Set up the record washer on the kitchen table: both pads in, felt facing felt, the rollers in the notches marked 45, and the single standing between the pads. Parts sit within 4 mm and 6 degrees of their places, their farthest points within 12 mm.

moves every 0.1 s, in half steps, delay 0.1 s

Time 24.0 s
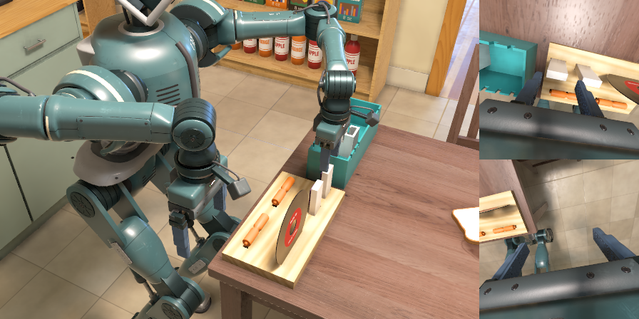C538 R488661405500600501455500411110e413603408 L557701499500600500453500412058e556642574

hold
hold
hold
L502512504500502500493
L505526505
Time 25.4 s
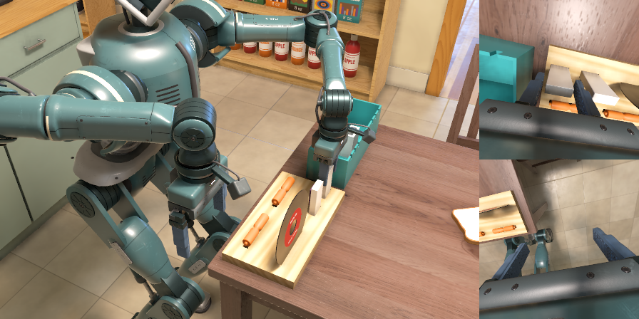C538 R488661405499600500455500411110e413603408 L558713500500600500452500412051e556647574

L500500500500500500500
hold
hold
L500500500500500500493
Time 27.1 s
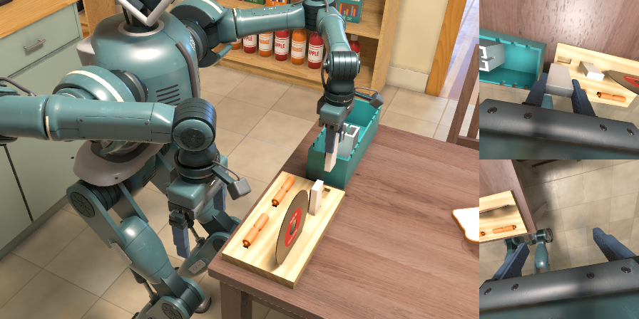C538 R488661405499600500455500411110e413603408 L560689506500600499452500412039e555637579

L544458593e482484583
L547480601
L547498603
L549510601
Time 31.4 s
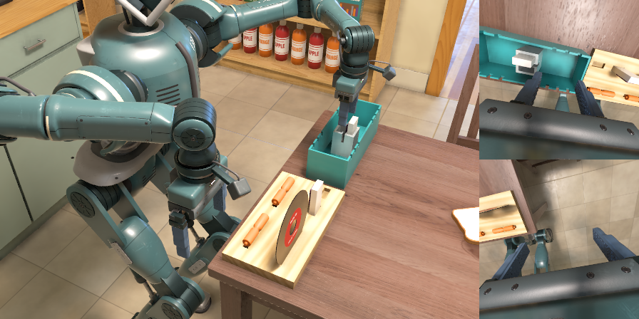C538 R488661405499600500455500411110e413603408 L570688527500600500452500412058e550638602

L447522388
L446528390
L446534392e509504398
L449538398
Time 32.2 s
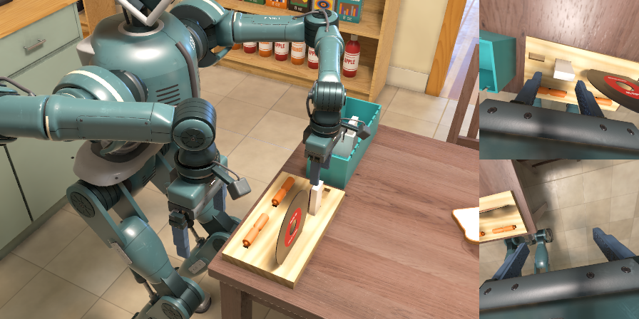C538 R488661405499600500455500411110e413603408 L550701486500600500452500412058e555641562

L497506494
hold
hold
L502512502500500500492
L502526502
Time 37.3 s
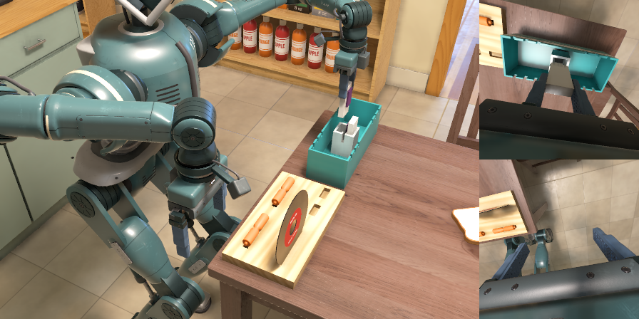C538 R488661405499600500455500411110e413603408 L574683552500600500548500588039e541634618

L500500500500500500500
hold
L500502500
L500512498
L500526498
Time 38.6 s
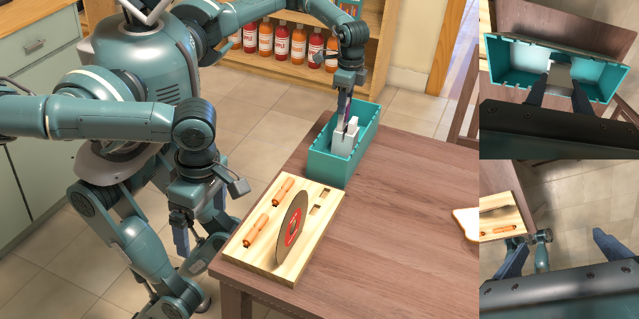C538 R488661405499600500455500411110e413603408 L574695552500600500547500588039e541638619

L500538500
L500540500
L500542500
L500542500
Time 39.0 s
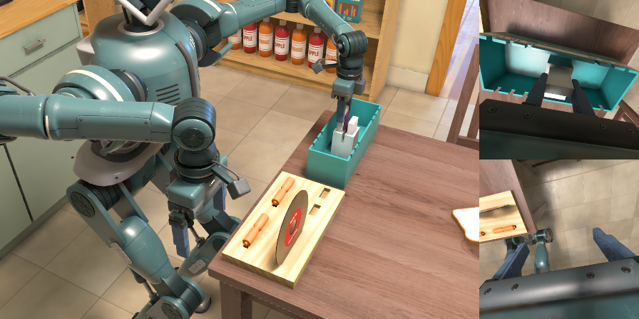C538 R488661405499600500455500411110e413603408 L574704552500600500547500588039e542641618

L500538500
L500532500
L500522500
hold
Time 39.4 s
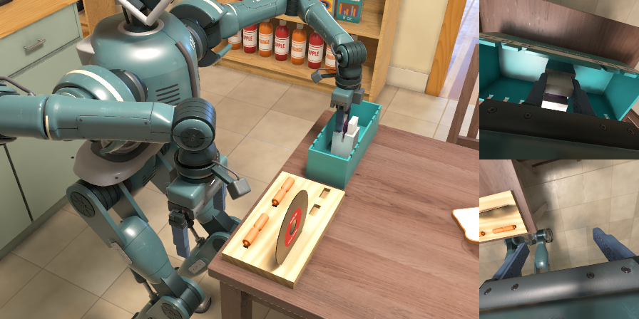C538 R487661405499600500455500411110e413603408 L574709552500600500547500588039e542643618

hold
L500506500
L500500500500500500515
hold
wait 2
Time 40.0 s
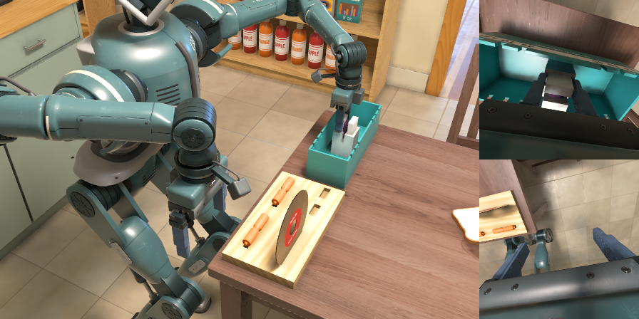C538 R488662405499600500455500411110e413603408 L574709552500600500547500588048e542643618

hold
hold
L500480500
L498456498e498480500
L490426487500510500500
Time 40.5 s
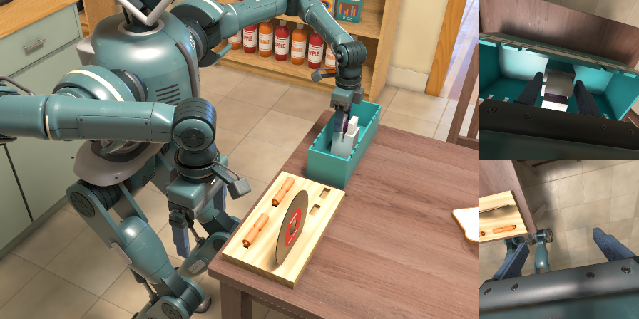C538 R488661405499600500455500411110e413603408 L574707552500600500547500588054e542642618

L476414473500524500486
L455438447500546500500
L436474424500568500500
L426508413502578500500
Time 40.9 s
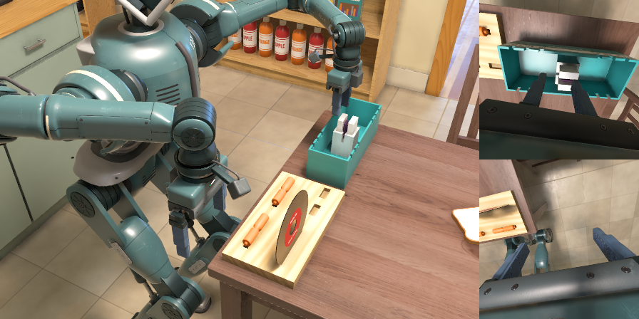C538 R488661405499600500455500411110e413603408 L569692545500600500563500578040e543637616

L424528409500578500500e535494429
L424540411500578502500e534496423
L424548413500578502500
L426554413500576500500
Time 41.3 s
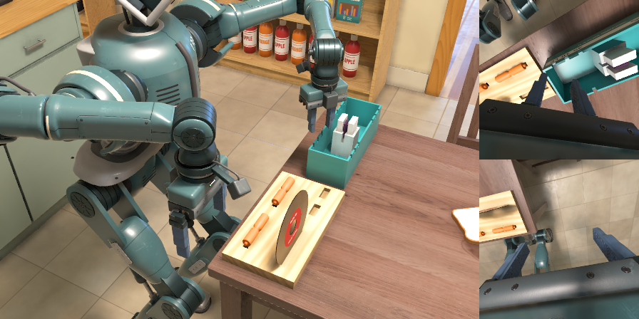C538 R488661405499600500455500411110e413603408 L551698524500600500597500524040e552636596

L428556414498574500500
L431558420498572500500
L438558427498564500500
L455548447500546500500
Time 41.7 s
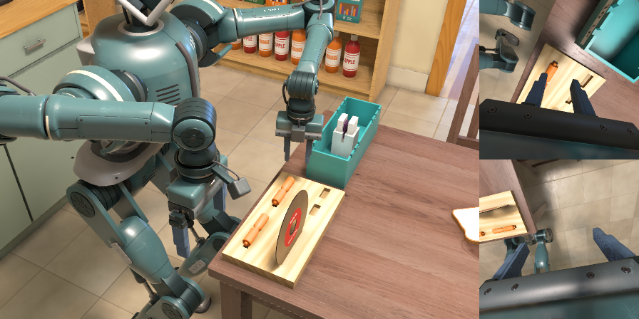C538 R488661405499600500455500411110e413603408 L536710506500600500595500469040e556642575

L474534469500526500500
L490518485498512500500
hold
hold
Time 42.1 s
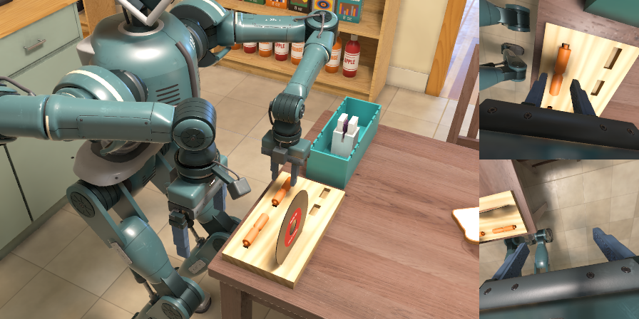C538 R488661405499600500455500411110e413603408 L531716500500600500588500453040e556645569

hold
hold
L500510500500500500492
L498524500
L498534500
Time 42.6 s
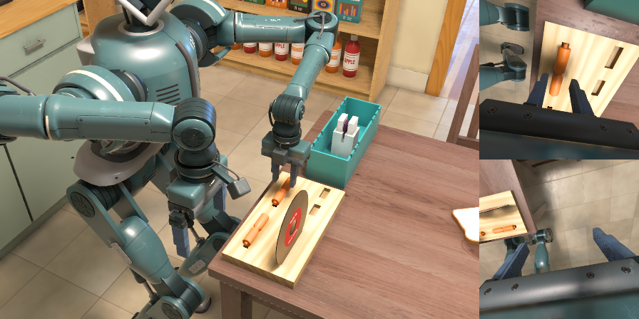C538 R488661405499600500455500411110e413603408 L531718500500600500588500453033e556645569

L498536500
L500532500e499510494
L500524500
L502514500
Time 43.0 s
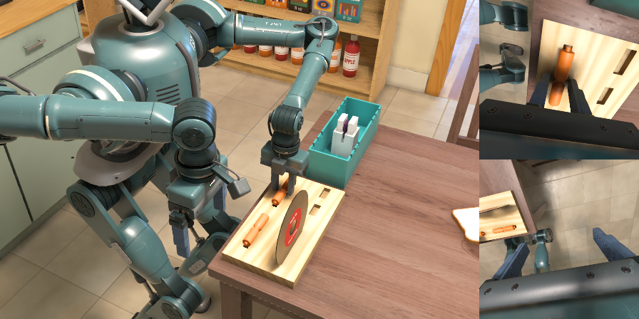C538 R488661405499600500455500411110e413603408 L531725500500600500588500453032e556649567

L500506500
hold
L500500500500500500484
hold
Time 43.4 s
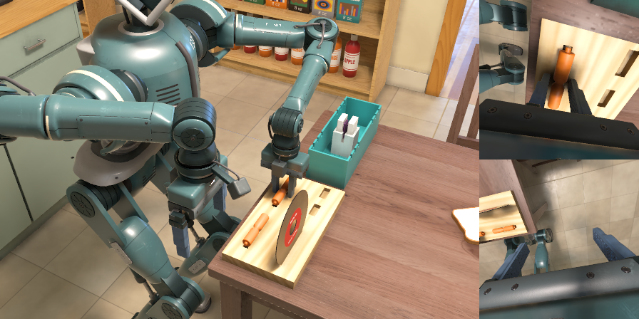C538 R488661405499600500455500411110e413603408 L531726500500600500588500453031e556650567

L500500500
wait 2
L500498500500500500494
hold
L500500500
hold
L500498500
L500482500
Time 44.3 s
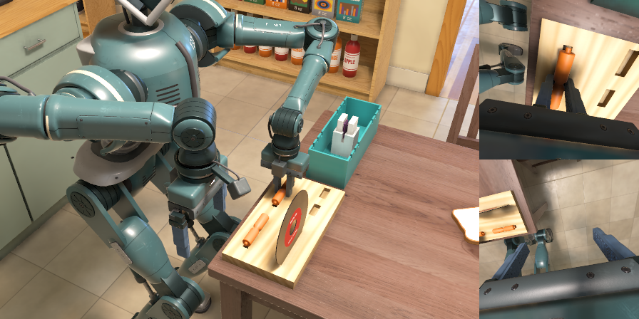C538 R488661405499600500455500411110e413603408 L531726500500600500588500453021e556649567

L502462502500502500500
L509436511500508500500
L517416522500514500500
L529408537502524500500
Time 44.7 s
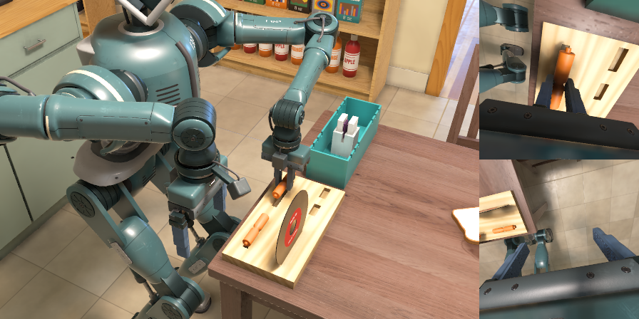C538 R488661405499600500455500411110e413603408 L532718501500600500587500450021e556645570

L543410551502536500500
L554420562500544500500
L559432569500548500500
L562442575502552500500
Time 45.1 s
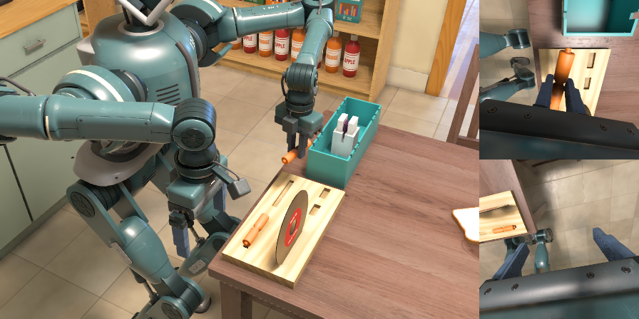C538 R488661405499600501455500411110e413603408 L540699511500600499572499431021e555636584

L566450576502556500500e474484582
L569458580502558500500
L571464582502560500500
L573472583502562500500
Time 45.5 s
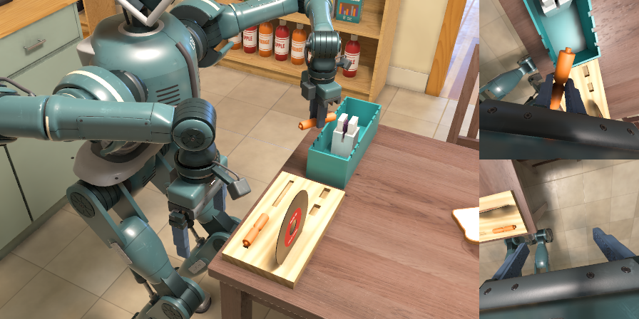C538 R488661405499600501455500411110e413604408 L554688528500600499540500408021e549634603

L573482585502562498500
L573494585500562498500
L573506583500562500500
L571528580502560500500e477514537
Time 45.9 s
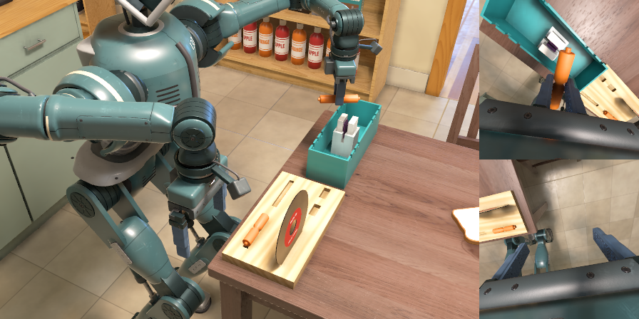C538 R488661405499600500455500411110e413603408 L570684546500600499495499400021e543637616

L564550572502554498500e481516529
L547572552502540498500e486518520
L529584535500526500500
L516570516500514500500
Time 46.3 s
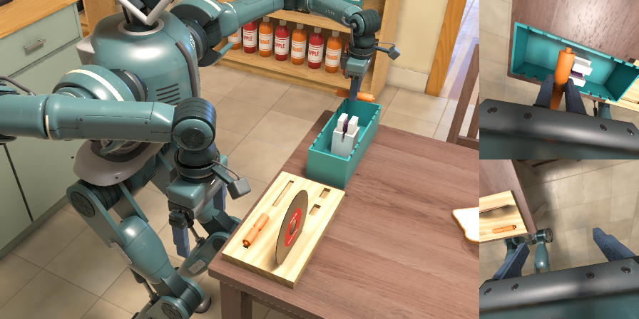C538 R488661405499600500455500411110e413603408 L582694561500600500459500409021e539640622

L507546507500506498500
L502522502
hold
hold
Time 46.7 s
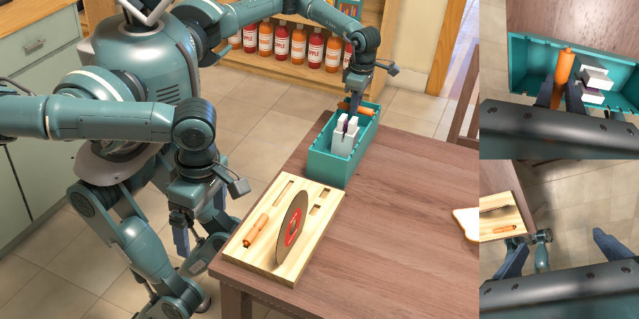C538 R488661405499600500455500411110e413603408 L585705564500600500453500412021e539643622

L498506500
L496514501
L496518501
L498518500
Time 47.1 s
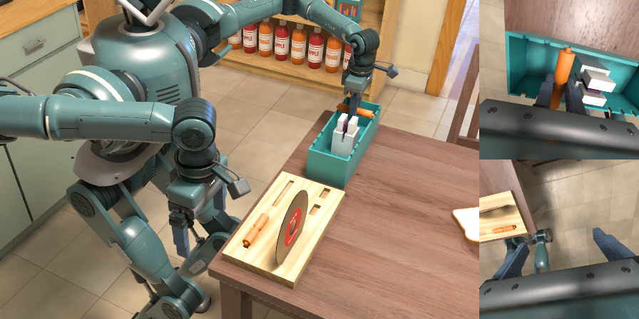C538 R488661405499600500455500411110e413603408 L584707564500600500453500412021e539644623

L500518498
L500518500
L500516500
L500516498
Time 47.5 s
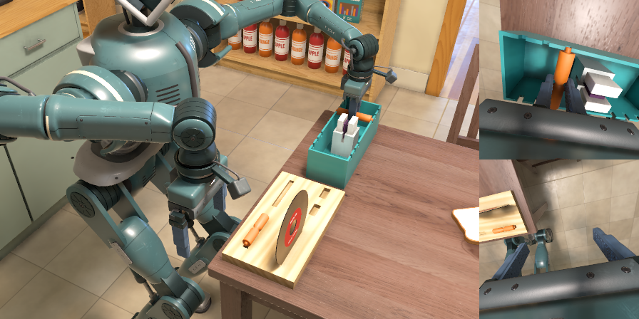C538 R488661405499600500455500411110e413603408 L584711564500600500453500412021e539645622

L500510498
hold
hold
L500500500500500500512
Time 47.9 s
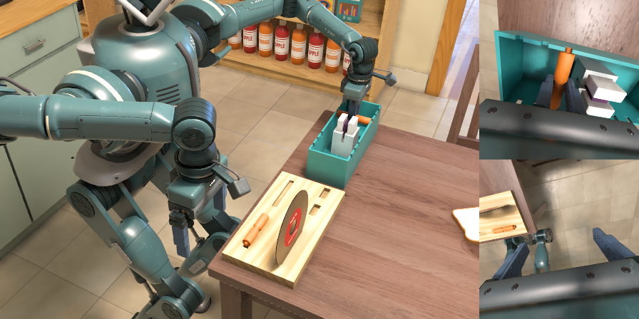C538 R488661405499600500455500411110e413603408 L584712564500600500453500412021e539645622

hold
L500500500
hold
hold
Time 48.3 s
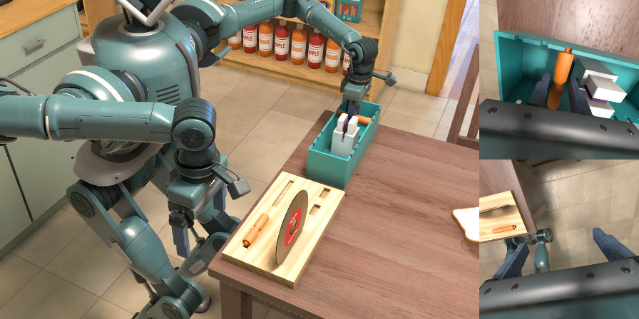C538 R488661405499600500455500411110e413603408 L584712563500600500453500412033e539645622

hold
hold
hold
L500482500
L500458500
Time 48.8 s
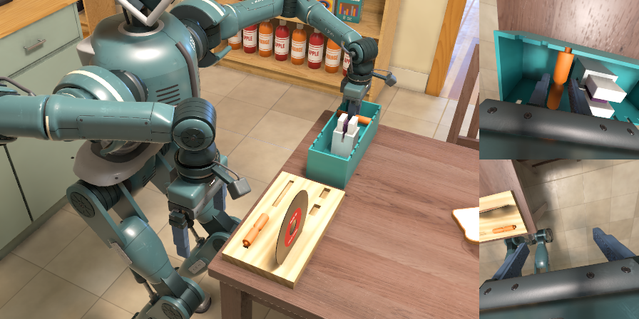C538 R488661405499600500455500411110e413603408 L584712564500600500453500412033e539645622

L498428496500498500500
L493406493500496500500
L488392481500492500500
L478390471500486502500e508462485
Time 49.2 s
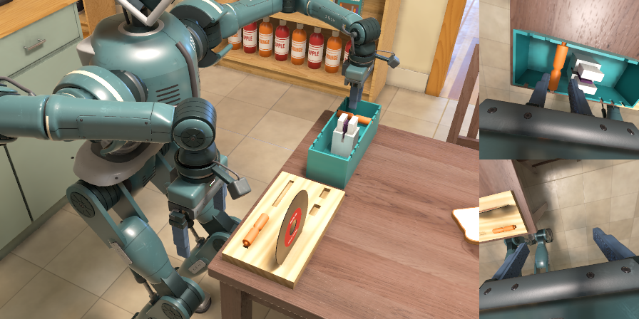C538 R488661405499600500455500411110e413603408 L583695562501600500455500411033e538642623

L464402452500478502500e515460474
L451418436500470500507
L439444419500464500500
L432468410500458500500
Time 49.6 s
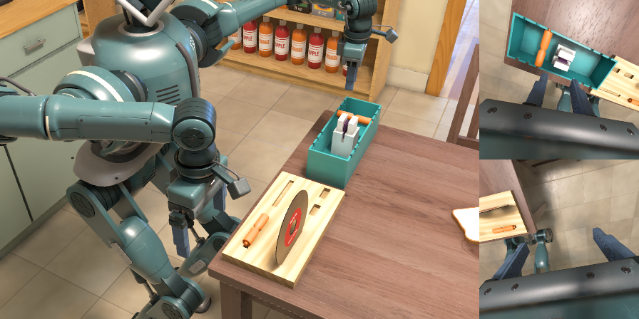C538 R488661405499600500455500411110e413604408 L575676551501600500472500404040e541635618

L429490404500456502500
L429502404498456502500
L429516404498454500500e527480430
L429524406500454500500e526482422
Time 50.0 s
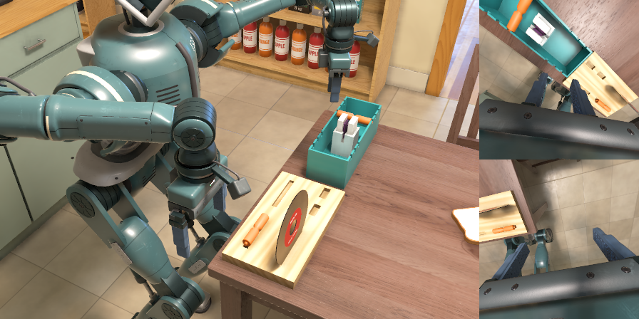C538 R488661405499600500455500411110e413603408 L560674531500600500503500400040e547630605

L431530406500456500500e523484414
L434536408498456502500e519490411
L432542410498456502500
L432544410498458500500
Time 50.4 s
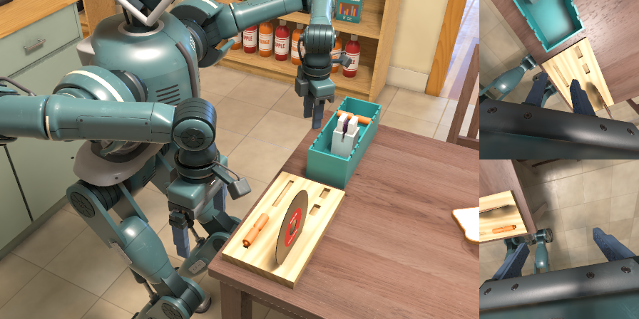C538 R488661405499600500455500411110e413603408 L543682508500600501539501408040e553627582

L434548410498458500500
L436550411498458500500
L436554413498458500500
L437558415498460500500
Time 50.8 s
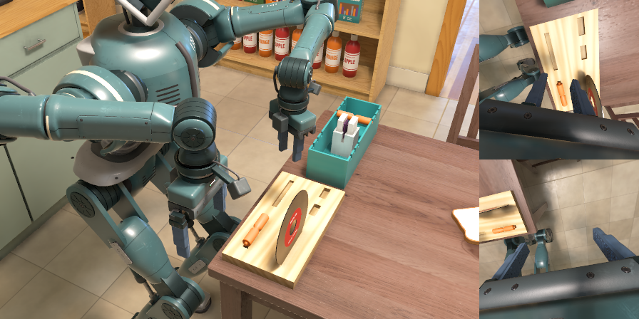C538 R488661405499600500455500411110e413603408 L529693489500600500565500424040e553629559

L439562417498462500500e477522400
L441566421500462500500e469524401
L448570428500466500500
L456570437498470500500
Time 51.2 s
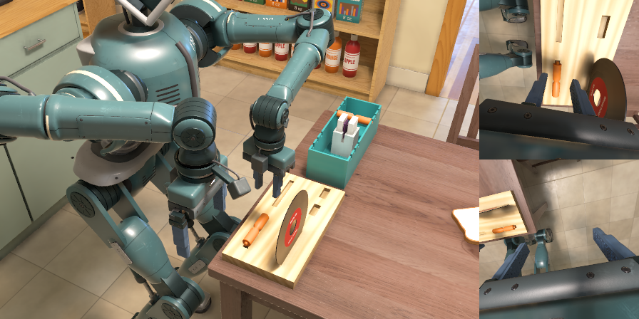C538 R488661405499600500455500411110e413603408 L518705474500600501581501442040e549633543

L470560457498480500500
L487542477498490500500
L497522492
hold
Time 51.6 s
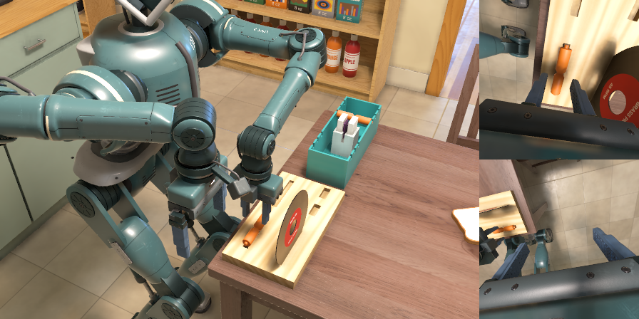C538 R488661405499600500455500411110e413603408 L512716466500600500588500452040e543641531

hold
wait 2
L502512500
L504526499500498500492
L502534500
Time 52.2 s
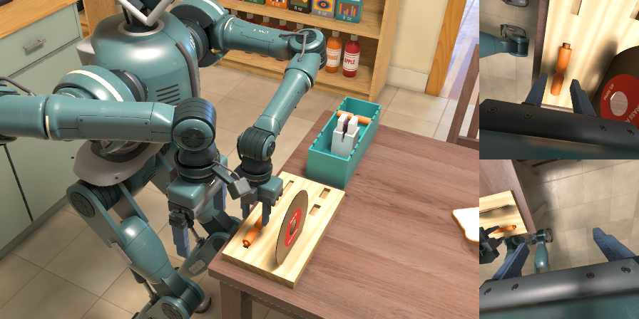C538 R488661405499600500455500411110e413603408 L513717466500600500588500452040e543641531

L500536500
L500532500
L500528500
hold
